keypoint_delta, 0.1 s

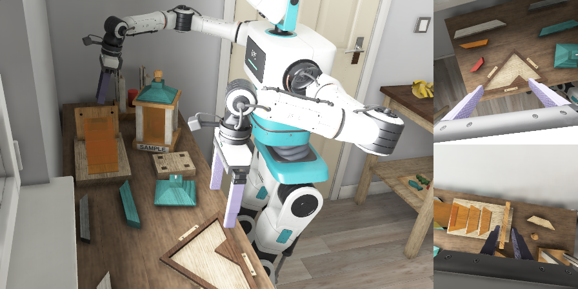R -370 624 1377, -24 97 -8, -31 0 95, 34. L 57 581 757, -6 100 -1, -22 0 97, 128. Base. Camera 816, 4 49 87, 100 -8 0

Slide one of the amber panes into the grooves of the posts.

R501508449499500501500500501 L500500500500500500500500500 B500500500
